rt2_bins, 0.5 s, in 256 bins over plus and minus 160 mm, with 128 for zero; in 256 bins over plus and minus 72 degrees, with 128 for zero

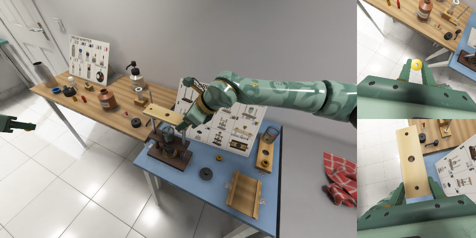R 497 -47 270, 29 47 -83, 86 -51 1, 58. L 499 485 284, 55 -13 -82, -23 -97 0, 26. Base. Head -4 45. Camera 125 -5 664, 70 -5 -71, -7 -100 0

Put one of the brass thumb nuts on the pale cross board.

0 128 128 118 128 128 128 145 128 128 128 128 128 128 216 128 128 128 128 128
